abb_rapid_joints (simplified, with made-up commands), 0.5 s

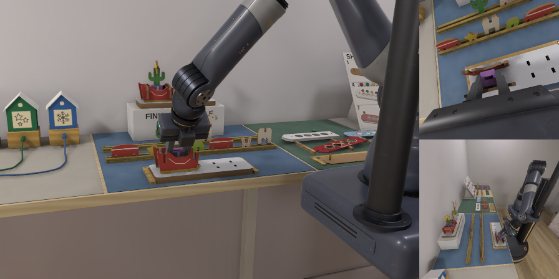R joints -64 44 96 122 -38 111, 377 383 60, 58 0 -81, 0 -100 0, 29. Torso joints 534. Base. Camera -540 629 371, 90 -32 -28, -33 -94 3
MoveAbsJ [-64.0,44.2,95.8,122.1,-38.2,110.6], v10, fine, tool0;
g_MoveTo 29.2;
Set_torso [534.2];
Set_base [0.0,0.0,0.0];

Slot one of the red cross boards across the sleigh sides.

MoveAbsJ [-64.1,44.0,95.8,122.4,-38.4,110.3], v10, fine, tool0;
g_MoveTo 39.2;
